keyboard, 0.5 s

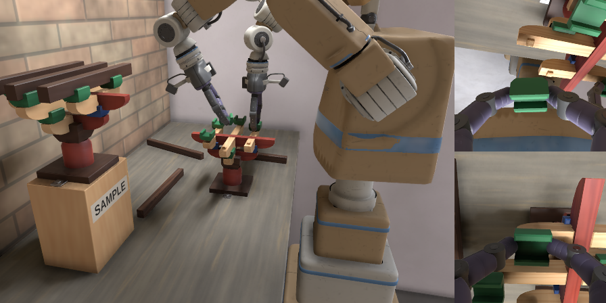R 84 307 981, 1 100 -1, -24 -1 -97, 26, tips 0 -20 145, 0 23 146. L -4 246 837, 50 87 2, -4 0 100, 27, tips 0 21 145, 0 -22 146. Base. Camera 487, 0 37 93, 100 -1 0

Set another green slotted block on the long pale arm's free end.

R> a1 s1 x15 L> x15
